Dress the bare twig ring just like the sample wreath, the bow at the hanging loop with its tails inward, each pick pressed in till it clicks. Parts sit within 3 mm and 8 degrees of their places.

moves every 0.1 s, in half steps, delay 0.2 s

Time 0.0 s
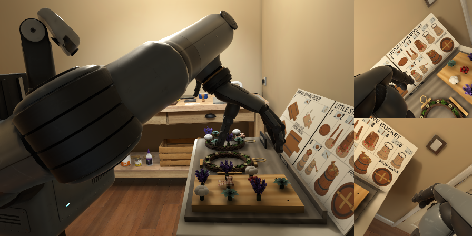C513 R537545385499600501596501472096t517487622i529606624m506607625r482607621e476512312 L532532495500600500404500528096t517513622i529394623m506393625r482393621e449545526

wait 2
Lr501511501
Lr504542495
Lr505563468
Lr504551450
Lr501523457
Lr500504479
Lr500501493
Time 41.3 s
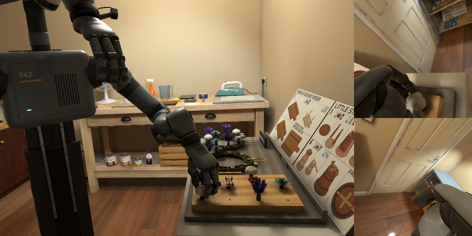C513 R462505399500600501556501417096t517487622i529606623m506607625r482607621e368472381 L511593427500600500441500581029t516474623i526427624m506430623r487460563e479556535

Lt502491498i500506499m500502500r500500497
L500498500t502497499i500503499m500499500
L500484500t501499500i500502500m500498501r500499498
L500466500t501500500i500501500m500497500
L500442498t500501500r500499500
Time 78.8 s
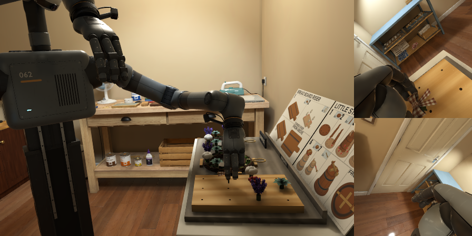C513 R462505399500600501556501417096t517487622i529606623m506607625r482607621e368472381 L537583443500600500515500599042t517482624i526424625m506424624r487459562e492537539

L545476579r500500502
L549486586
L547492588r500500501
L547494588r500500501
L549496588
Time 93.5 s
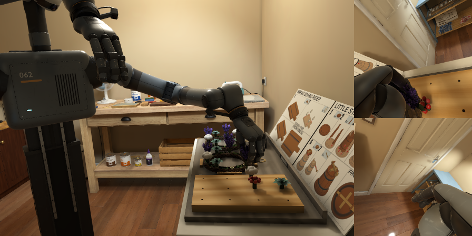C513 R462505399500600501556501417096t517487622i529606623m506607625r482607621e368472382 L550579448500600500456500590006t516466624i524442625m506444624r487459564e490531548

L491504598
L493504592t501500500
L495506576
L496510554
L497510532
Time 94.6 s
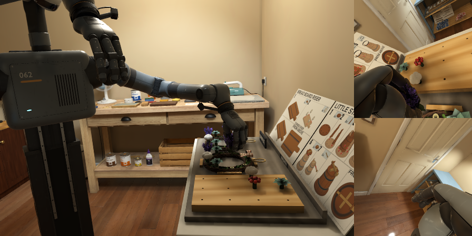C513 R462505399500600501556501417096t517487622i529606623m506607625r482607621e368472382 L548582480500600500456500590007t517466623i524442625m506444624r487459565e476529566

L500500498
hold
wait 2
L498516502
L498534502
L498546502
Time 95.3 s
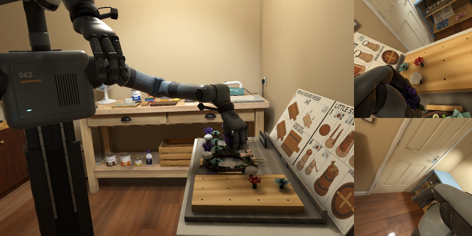C513 R462505399500600501556501417096t517487622i529606623m506607625r482607621e368472382 L548582480500600500456500590007t516466624i524442625m506444624r487459565e476529566

L500546502
L500538502
L498528502
L498522502
L500518500
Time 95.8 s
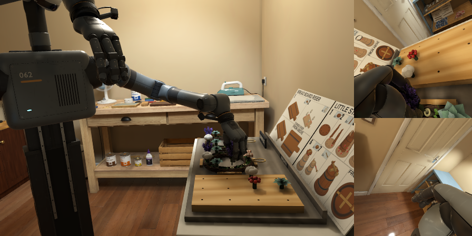C513 R462505399500600501556501417096t517487622i529606623m506607625r482607621e368472382 L547594480500600500456500590007t516466624i524442625m506444624r487459565e475533564

L500512500
hold
hold
hold
Lt500499500
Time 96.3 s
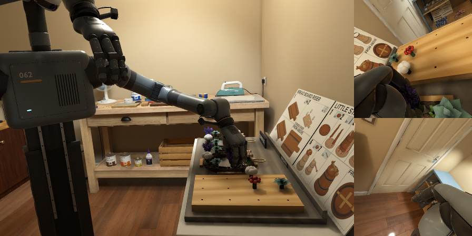C513 R462505399500600501556501417096t517487622i529606623m506607625r482607621e368472382 L547596480500600500456500590008t516467624i525441625m506444624r487459565e475534564

Lt500501500i500501500
Li500499500m500499500
Lt500502500i500498500m500498500
Lt500502500i500497500m500497500
Lt500503500i500497500m500496500
Lt500508500i501491500m500490500r500500501
Lt500513500i501487500m500485501
Lt501514500i501485500m500483501
Lm500489500
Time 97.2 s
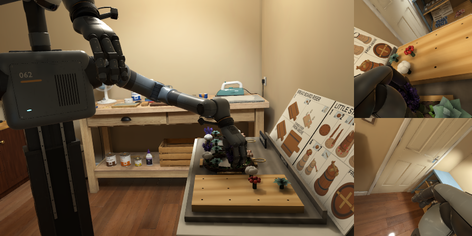C513 R462505399500600501556501417096t517487622i529606623m506607625r482607621e368472382 L547596480500600500456500590026t516475624i525432625m506433624r487459566e475534564

Lt500504500r500500501
hold
hold
hold
L498490500t500503500i500497500m500497500
L494474500
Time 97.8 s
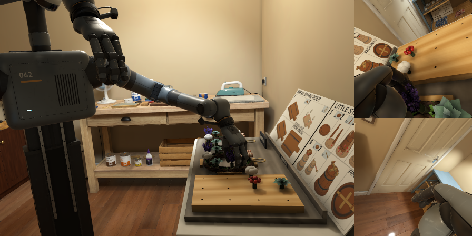C513 R462505399500600501556501417096t517487622i529606623m506607625r482607621e368472382 L547596480500600500456500590046t517484624i526422625m506422624r487459567e475534564

L492458500
L494444500m500499500
L496442500
L500450500
L500466498t500494500i499506500m500505500
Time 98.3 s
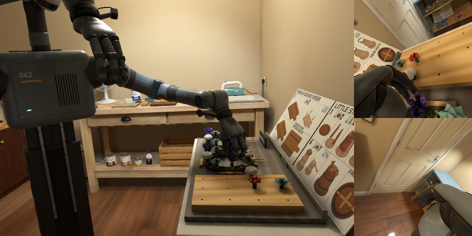C513 R462505399500600501556501417096t517487622i529606623m506607625r482607621e368472382 L546583481500600500456500590051t517487624i527419625m506419624r487459567e474530566

L500482498t500488500i499511500m500511500
Lt500488500i499512500m500512500e502492502
L500498500t500489500i499512500m500512500
Lt500496500i499506500m500505500
Lt500496500i500505500m500505500
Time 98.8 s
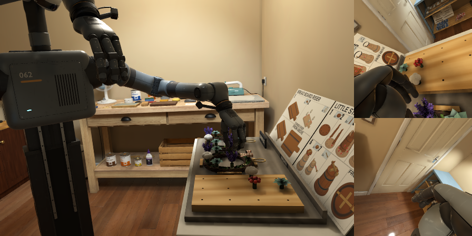C513 R462505399500600501556501417096t517487622i529606623m506607625r482607621e368472382 L546580480500600500456500590023t516474624i525434625m506434625r487459567e475528567

Lt500500499m500501500
Lt501493498i500506499m500504499r500500499
Lt500496500i500502500m500503500r500501500
Lt501491498i500505498m500504498r500500499
Lt500502501i500499500m500500501r500500501
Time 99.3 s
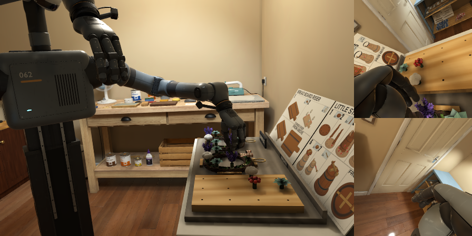C513 R462505399500600501556501417096t517487622i529606623m506607625r482607621e368472382 L546580480500600500456500590013t517468623i525439625m506438624r487460567e475528567

Lt499500500i500501500m500501500
L500506500t501491498i500505499m500505499r500500499
L500512500t500498500i500502500m500503500r500501500
L498518502t500498501i500503501m500504501r500501500
L498518504t499501502i500502501m500503501r500500501
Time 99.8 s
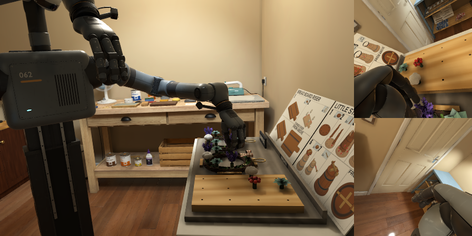C513 R462505399500600501556501417096t517487622i529606623m506607625r482607621e368472382 L546582480500600500456500590003t517463622i524443624m506442624r487460566e475528567

L496520506t500499501i500498500m500499500
L494528508t500497501
L496530508t500495500
Lt500496500i500499500
L500528504t500496498i500504499m500504499r500500499
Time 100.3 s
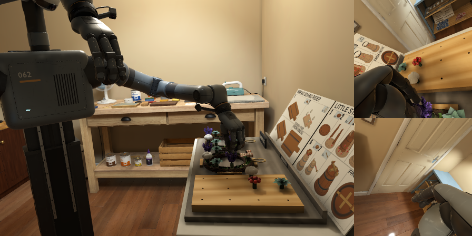C513 R461505399500600501556501417096t517487622i529606623m506607625r482607621e368472381 L545582481502600499456501590003t517459624i525440625m506440625r487460567e474529567

Lr500500498
Lr500500497
L498512504
L498490502
L506472490500496504500t500502500i500499500m500499499
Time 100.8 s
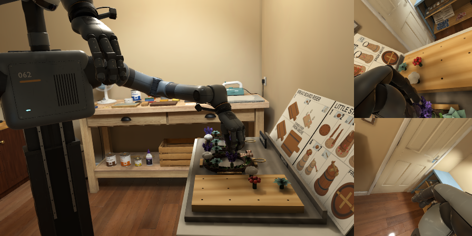C513 R461505399500600501556501417096t517487622i529606623m506607625r482607621e368472381 L546582481501600500456501590003t517459623i525441625m506440625r487460564e474529567

L515460475500492500500t500519502i501485501m500485501r500500501
L530464451500484500500t500531502i502479501m500475501r500500502
L547476426500476500500t500528500i502479500m500478500
L561488412500470498500i501485500r500500502
L565496408500468498500m500495500
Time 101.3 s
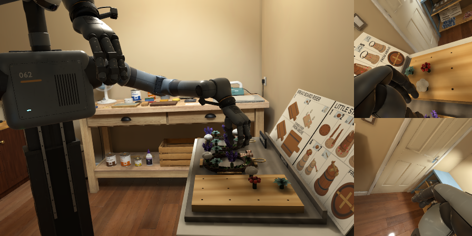C513 R461505399500600501556501417096t517487622i529606623m506607625r482607621e368472382 L552575471499600500446499584045t517484624i526423625m506420625r487460566e483527560

L563498410498466498500t500503500
L561500410498466498500
L557502412498468498500
L553504416498472498500
L542510433498480498500
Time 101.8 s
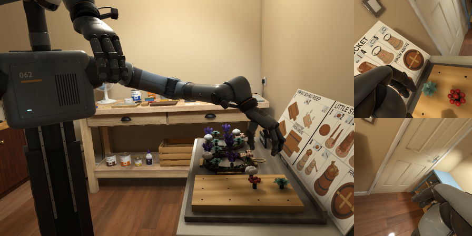C513 R462505399500600501556501417096t517487622i529606623m506607625r482607621e368472382 L569574446499600500423499564059t517491623i527415625m506415625r487460567e497530535

L528512453500488498500
L515508475500494498500
hold
L498502500
hold
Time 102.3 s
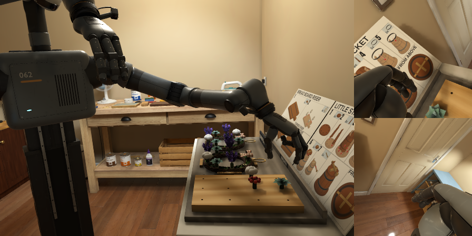C513 R462505399500600501556501417096t517487622i529606623m506607625r482607621e368472382 L576576435500600500417500556059t517491623i527415625m506415625r487460567e500533521

hold
hold
L498520496
L496542494
L496562496
